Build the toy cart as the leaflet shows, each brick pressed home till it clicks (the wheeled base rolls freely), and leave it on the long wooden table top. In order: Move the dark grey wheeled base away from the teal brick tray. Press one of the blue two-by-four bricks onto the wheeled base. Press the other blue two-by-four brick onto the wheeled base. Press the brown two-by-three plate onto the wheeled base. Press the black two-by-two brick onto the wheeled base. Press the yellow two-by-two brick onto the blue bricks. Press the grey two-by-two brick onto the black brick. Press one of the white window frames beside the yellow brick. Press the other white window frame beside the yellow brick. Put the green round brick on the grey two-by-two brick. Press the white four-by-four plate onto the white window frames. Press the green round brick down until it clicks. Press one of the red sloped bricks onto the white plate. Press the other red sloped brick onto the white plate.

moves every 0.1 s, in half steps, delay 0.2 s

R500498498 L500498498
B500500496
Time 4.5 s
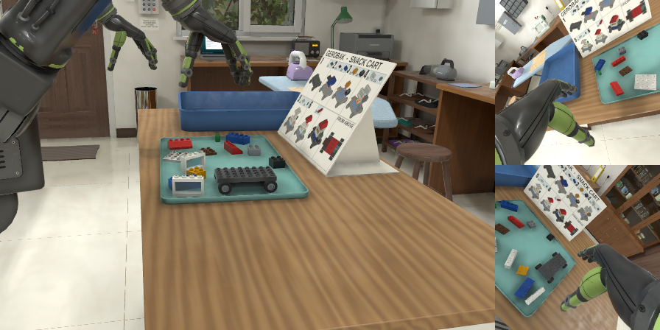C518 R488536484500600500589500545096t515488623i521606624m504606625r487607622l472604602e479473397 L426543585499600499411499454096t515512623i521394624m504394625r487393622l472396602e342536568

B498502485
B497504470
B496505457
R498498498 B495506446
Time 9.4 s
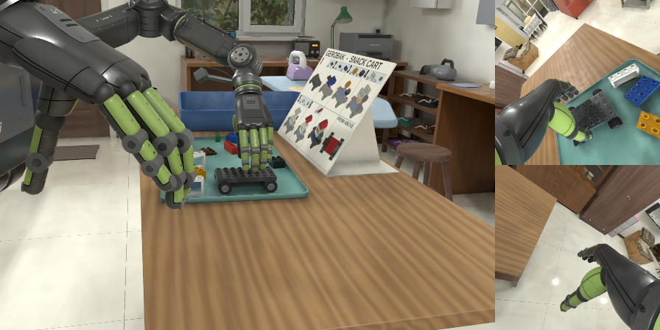C518 R476536338500600500600500495096t515488623i521606624m504606625r487607622l472604602e390525314 L504580497500600500484500599084t515503624i521404625m504404625r488403622l473406607e444508560

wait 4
L495510505
L490520508500498500500
L491526506
L495528503
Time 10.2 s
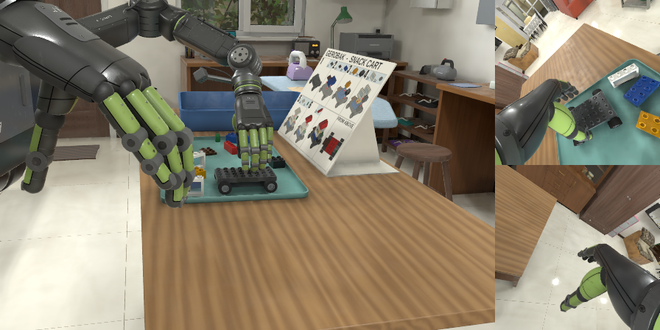C518 R476536338500600500600500495096t515488623i521606624m504606625r487607622l472604602e390525314 L504581498500600500484500599084t515503624i521404625m504404625r488403622l473406607e444509560

L498524502
L500514502
L500506502
hold
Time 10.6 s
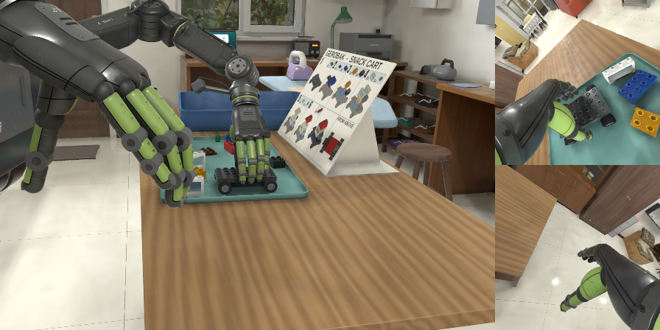C518 R476536338500600500600500495096t515488623i521606624m504606625r487607622l472604602e390525314 L503587498500600500483500599084t515503624i521404625m504404625r488403622l473406607e444511560

hold
L498498500
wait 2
Lt500495500i500505500m500505500r500505500l500506502
hold
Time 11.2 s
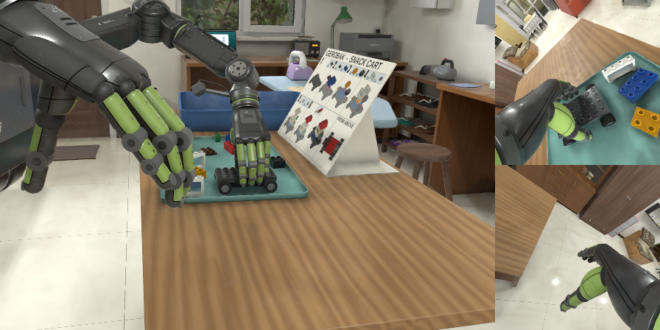C518 R476536338500600500600500495096t515488623i521606624m504606625r487607622l472604602e390525314 L503588498500600500483500599084t515503624i521404625m504404625r488403622l473406607e444511560

Li500505500m500505500r500505500l500506501
Lt500496500i500505500m500505500r500505500l499501500
Lt500496500i500505500m500505500r500505500l499499499
Lt500496500i500505500m500505500r500505500l499498499
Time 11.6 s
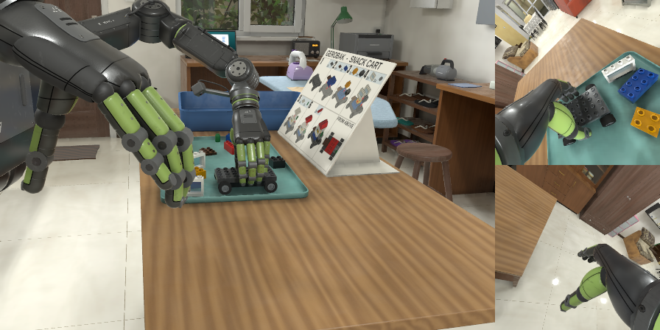C518 R476536338500600500600500495096t515488623i521606624m504606625r487607622l472604602e390525314 L503588498500600500483500599074t515498625i521409625m504409625r488408622l474416611e444511560

Lt500496500i500505500m500505500r500505500l499497498
Lt500496500i500505500m500505500r500505500l499497498
Lt500496500i500505500m500505500r500505500l499492498
Lt500499500i500501500m499500500r500505500
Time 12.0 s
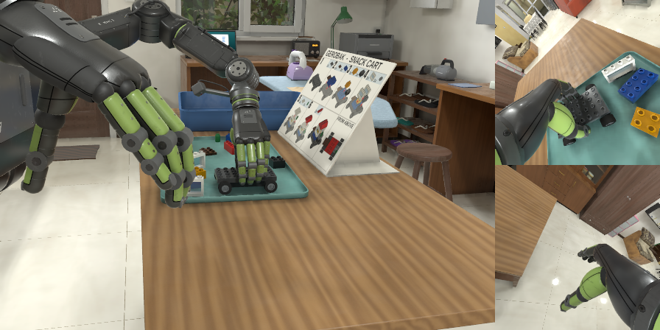C518 R476536338500600500600500495096t515488623i521606624m504606625r487607622l472604602e390525314 L503588498500600500483500599063t515493625i521416625m504415625r488415622l474418611e444511560

Lt500490500i500504500m500501500r500501500
Lt500480498i500508499m500503499r500502500
Lt501474497i500511499m501506499
Lt501477497m500506499
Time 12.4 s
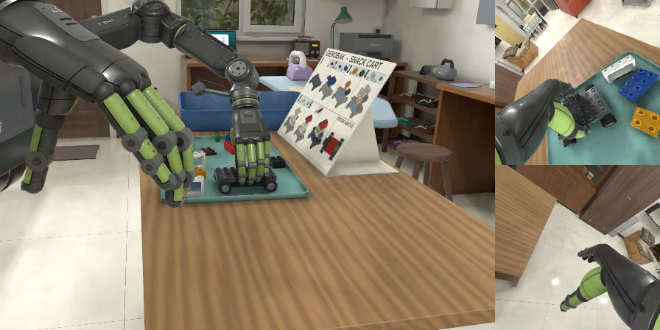C518 R476536338500600500600500495096t515488623i521606624m504606625r487607622l472604602e390525314 L503588498500600500483500599060t516492625i521417625m504417625r487417622l473410609e444511560

Lt500476497i500514499m500509499r500503500l500501500
hold
hold
L498482502m500508499l500501500
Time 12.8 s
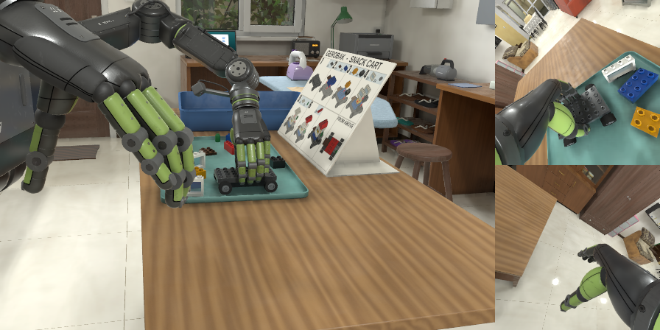C518 R476536338500600500600500495096t515488623i521606624m504606625r487607622l472604602e390525314 L503588498500600500483500599058t516490624i521417625m504417625r487417622l473411609e444511560

L498462502
L500436502
L500416502r501504499l500502500
L498408500
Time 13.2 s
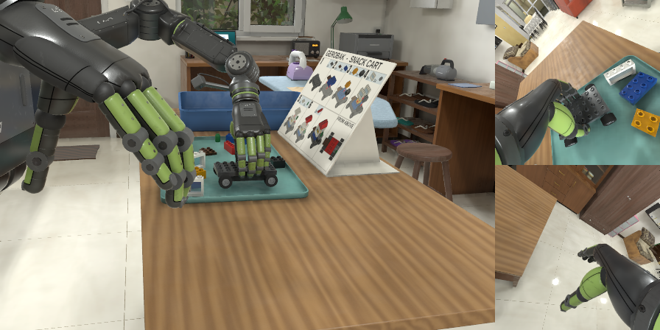C518 R476536338500600500600500495096t515488623i521606624m504606625r487607622l472604602e390525314 L503583498500600500483500599058t516491624i521417626m504417625r487417622l473412609e443510561

L498410500
L498420502r500502500l500501500
L498434502
L500448502r499502500l500501500
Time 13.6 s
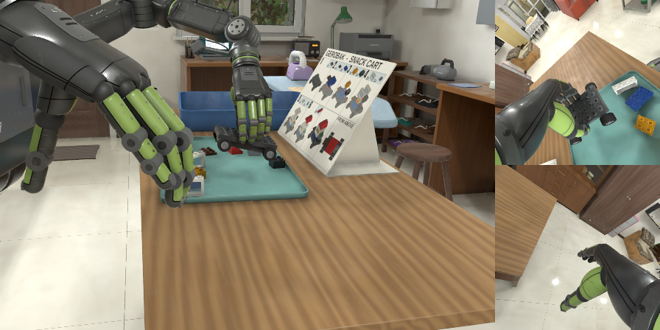C518 R476536338500600500600500495096t515488623i521606624m504606625r487607622l472604602e390525314 L503564498500600500483500599058t515490624i521417626m504417626r488421621l473414609e440503561

L500460500
L498476500r500502500l500501500
hold
hold
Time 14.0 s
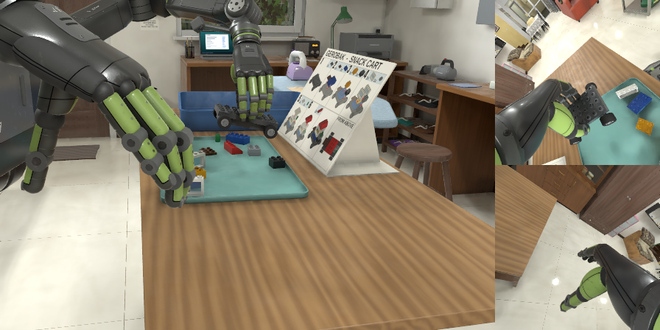C518 R476536338500600500600500495096t515488623i521606624m504606625r487607622l472604602e390525314 L503553498500600500483500599058t514490624i522417626m504417626r487423621l473415609e438499560

Lt502476496i499514498r500502500l500501500
L498502498
L496512479501500496500
L490524455501498492500
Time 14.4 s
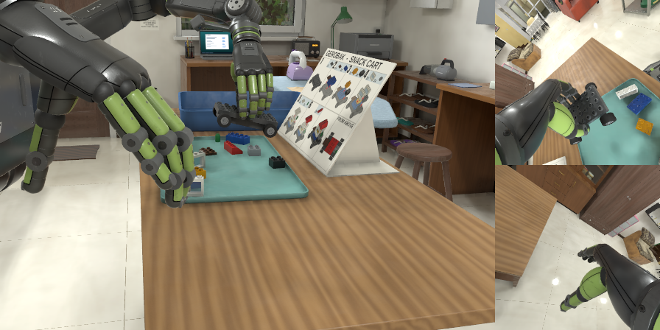C518 R476536338500600500600500495096t515488623i521606624m504606625r487607622l472604602e390525314 L503553498500600500483500599058t515490624i521417625m503417626r488425621l473417609e438499560

L486538432500498488500
L485546418501498486500
L483550409501498484500t502477497r500499500l500501500e528476459
L483550409499498484500e532470447
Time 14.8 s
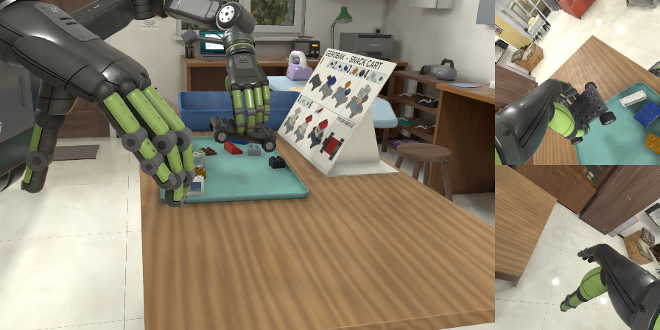C518 R476536338500600500600500495096t515488623i521606624m504606625r487607622l472604602e390525314 L501560486507600501482500598058t515490624i521417625m503417626r488426621l473417609e440498558

L483552409499498484500e539472436
L486552416501498486500e542480431
L486552432500500490500e544514453
L487554451497500493500m501508498r500501500l500501500e542548482
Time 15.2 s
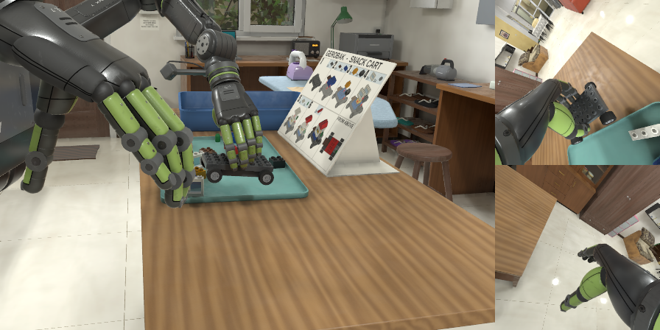C518 R476536338500600500600500495096t515488623i521606624m504606625r487607622l472604602e390525314 L499572466518598503480501598058t516490624i521417625m503417626r488425621l473418609e447492546

L495550475497500495500e533554496
L498546491e523544498
L498534500e515532499
L498520502e508518500
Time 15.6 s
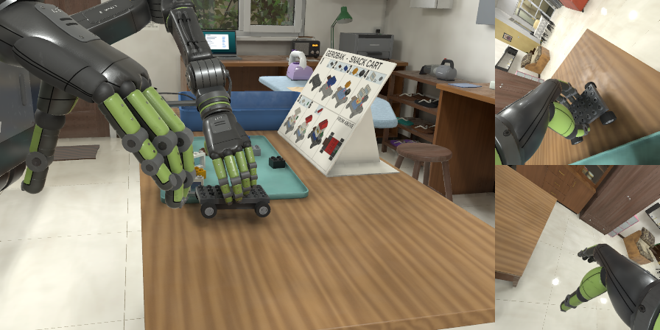C518 R476536338500600500600500495096t515488623i521606624m504606625r487607622l472604602e390525314 L497584457522597502480502598058t516490624i521417625m504417625r488425621l473419609e456499540

L498508502
hold
hold
L500502502
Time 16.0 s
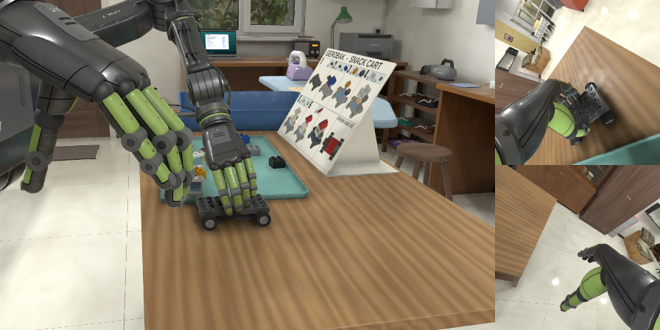C518 R476536338500600500600500495096t515488623i521606624m504606625r487607622l472604602e390525314 L497588457523597502480503598057t516490624i521417625m504419624r488426621l473419609e458503540

Lt500482498i499512499m500504500r500499500l500501500
L498500502t500494500i500504500m500502500r500499500
L496494501t500501500i500499500m500499500l500499500
L496474499t500503500i500497500m500497500r500497500l500496500
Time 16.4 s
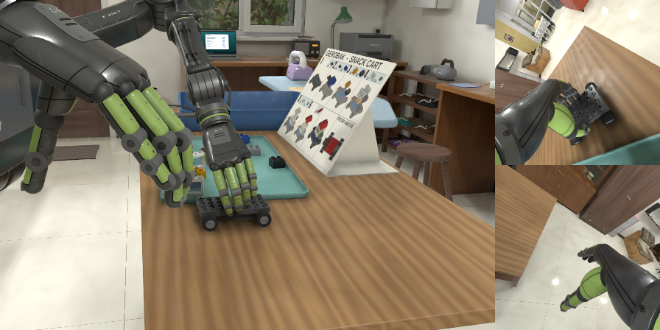C518 R476536338500600500600500495096t515488623i521606624m504606625r487607622l472604602e390525314 L497588457523597502480503598057t516490624i521416625m504419624r488426621l473419609e458503540

L498452500t500505500i500495500m500495500r500495500l500494500
L498434502t500510500i500490500m500491501r500483501l500488498
L497430504t499507500i500494500
L500438502t499503500i500498500
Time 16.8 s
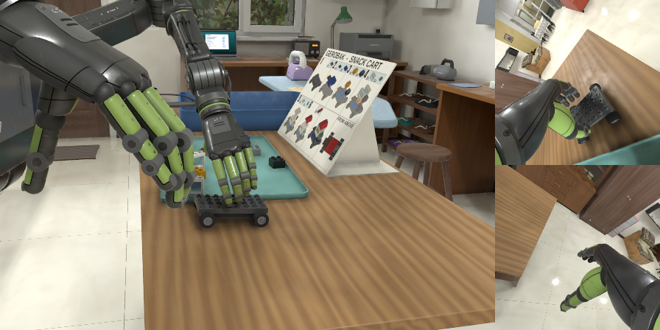C518 R476536338500600500600500495096t515488623i521606624m504606625r487607622l472604602e390525314 L497581457523597502480503598066t516494624i521412625m504415625r488421621l472414609e456501541

L500452502m500498500
L500474502
hold
hold
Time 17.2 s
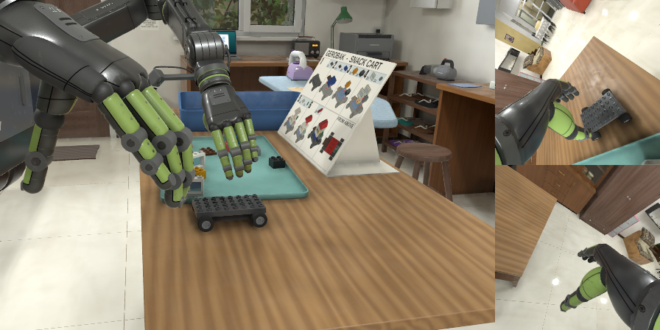C518 R476536338500600500600500495096t515488623i521606624m504606625r487607622l472604602e390525314 L497569457523597502480503598076t515499624i521408626m504408625r488408622l472406607e453497544

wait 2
Li500499500m500501500
Lt500503500i498496500m500513497r500507499l500501501
Lt500508500i496491500m501535482r500529491l502520503
Lt500511499i495489498m502542463r501548469l506546492
Lt500509499i496492498m502532455r502542454l507553466
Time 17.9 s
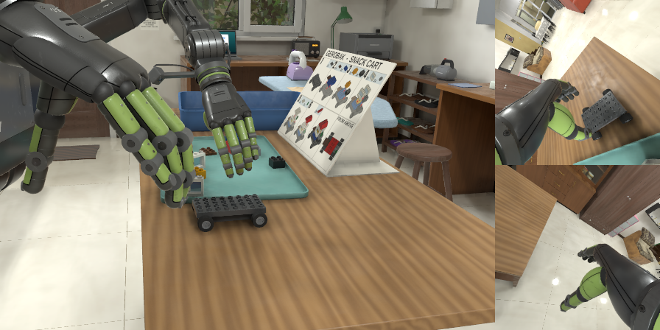C518 R476536338500600500600500495096t515488623i521606624m504606625r487607622l472604602e390525314 L497569457522597502480503598076t515500624i521406626m504411625r488409622l472406607e452497544

Lt500505499r502521456l503531453
Lr501505479l501509465
Lm500501496l500499483
Lr500500498l501500497
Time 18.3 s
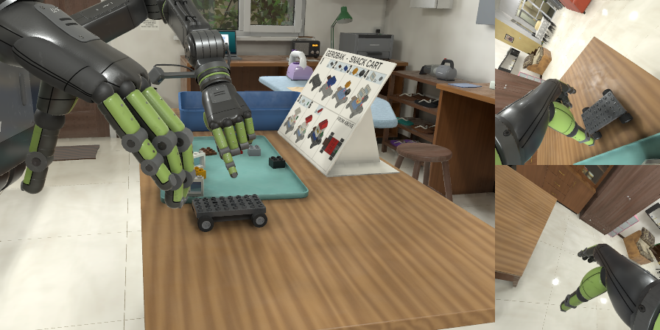C518 R476536338500600500600500495096t515488623i521606624m504606625r487607622l472604602e390525314 L497569457522597502480503598071t515511623i516396624m506456579r489460576l479463577e452497544

Lr500500498l501500498
L502496509500498498500r500500498l500500498
L511492518503496496500r500500498l500500498
L519488530505494495500
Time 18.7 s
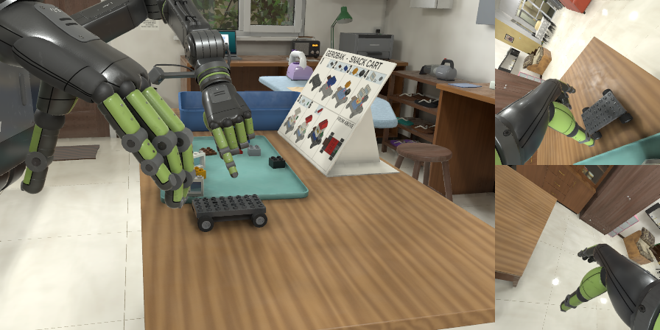C518 R476536338500600500600500495096t515488623i521606624m504606625r487607622l472604602e390525314 L497569457522597502480503598071t515512623i515395624m506457575r490460569l479462562e452497544

L527484542505490495500l500499499
L532478555507488493500r500499499e477482514
L538474566510486490500e473476513
L542468577510484490500e468476518
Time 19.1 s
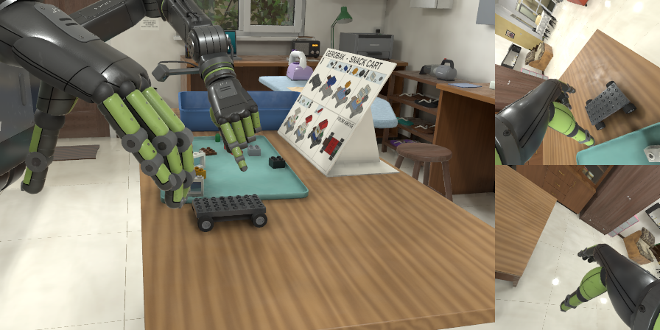C518 R476536338500600500600500495096t515488623i521606624m504606625r487607622l472604602e390525314 L501567463525597506475500597071t515512623i515395624m506457575r490461567l479462560e450496546

L544460592510480490500e461476521
L543454604512476488500e457476524
L539448615512474488500e452478528
L535444627510474488500e446480528
